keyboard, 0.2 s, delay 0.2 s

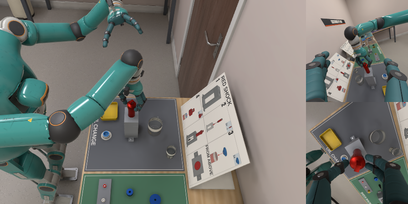R -33 766 589, -1 100 0, 91 0 -42, 38, tips 0 -28 145, 12 27 147, -12 27 147. L -80 576 772, 23 13 -96, -89 43 -15, 126, tips 0 75 145, 12 -74 147, -12 -74 147. Base. Camera 972, 6 78 62, 100 -7 0

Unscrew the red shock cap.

R> e26 thumb 0 -1 0
